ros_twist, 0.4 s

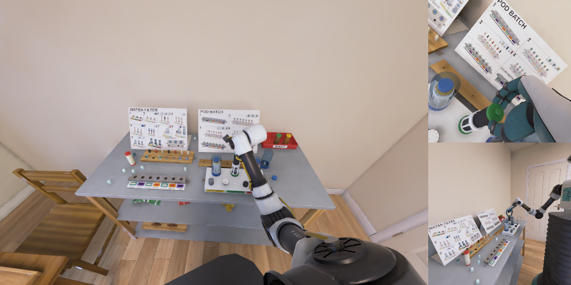R 517 -350 208, 1 0 -100, 96 -27 1, 27, tips 15 26 124, 24 68 125, 6 66 125, -10 43 56, -22 41 51. Base. Head -22 40. Camera 70 -37 723, 71 -29 -64, -38 -93 0

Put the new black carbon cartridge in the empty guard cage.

twist: {linear: {x: 0.001, y: -0.001, z: -0.026}, angular: {x: 0.00, y: 0.00, z: 0.00}}
gripper: {position: 0.012}
thumb: {thumb_x: 0.000, thumb_y: 0.000, thumb_z: 0.000}
index: {index_x: 0.000, index_y: 0.000, index_z: 0.000}
middle: {middle_x: 0.000, middle_y: 0.000, middle_z: 0.000}
ring: {ring_x: 0.000, ring_y: 0.000, ring_z: 0.000}
little: {little_x: 0.000, little_y: 0.000, little_z: 0.000}
cmd_vel: {linear: {x: 0.000, y: 0.000}, angular: {z: 0.000}}
head: {pan: 0.00, tilt: 0.00}
